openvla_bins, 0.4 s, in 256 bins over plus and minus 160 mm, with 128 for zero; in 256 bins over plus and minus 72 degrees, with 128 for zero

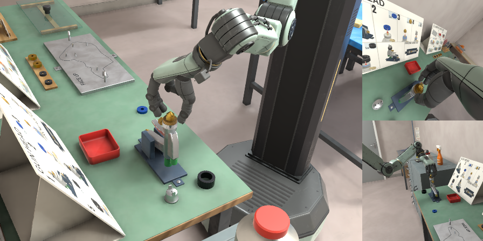R -24 -19 964, -5 80 60, -85 -35 40, 38, tips 20 28 149, 31 85 150, 8 85 150, -13 48 80. Base. Camera 747, 5 -80 -60

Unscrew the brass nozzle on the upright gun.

128 128 128 128 129 128 69 128 131 128 128 123 128 128 125 128 128 128 128 128 128 128
